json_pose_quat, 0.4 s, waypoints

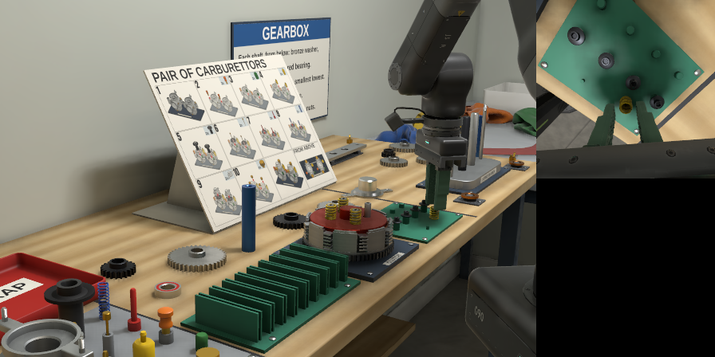R 94 -453 34, 0 0 -100, 8 -100 0, 26. Base. Camera 544 720 394, -12 -96 -26, -99 12 1
{"arm": {"position": [0.094, -0.453, 0.034], "rotation": [0.002, -0.999, -0.038, -0.002], "gripper": 0.026}, "base": [0.000, 0.000, 0.000]}

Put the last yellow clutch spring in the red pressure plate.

{"arm": {"position": [0.095, -0.453, 0.022]}}
